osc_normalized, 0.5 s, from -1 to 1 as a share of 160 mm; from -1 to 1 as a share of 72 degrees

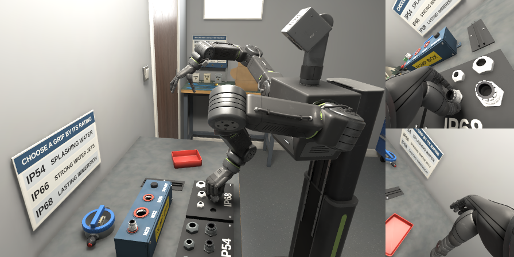R 447 -353 314, 0 0 -100, 100 0 0, 81, tips 13 -10 103, 18 89 104, 3 90 105, -11 90 102, -24 88 86. L 360 36 20, 0 0 -100, -97 -26 0, 17, tips 13 -18 105, 13 -60 106, 5 -37 62, -8 -33 55, -18 -32 50. Base. Camera 522 782 590, -10 -92 -38, -99 10 1

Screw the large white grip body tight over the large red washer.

[0.000, 0.000, 0.000, 0.000, 0.000, 0.000, -1.00, 0.000, 0.000, 0.000, 0.000, 0.000, 0.000, 0.000, 0.000, 0.000, 0.000, 0.000, 0.000, 0.000, 0.000, 0.000, 0.000, 0.000, 0.000, 0.000, 0.000, 0.000, 1.00, 0.007, -0.043, -0.011, 0.011, 0.053, -0.014, 0.000, 0.000, 0.000, 0.000, -0.003, -0.007, 0.000, 0.000, 0.000, 0.000, 0.000, 0.000]
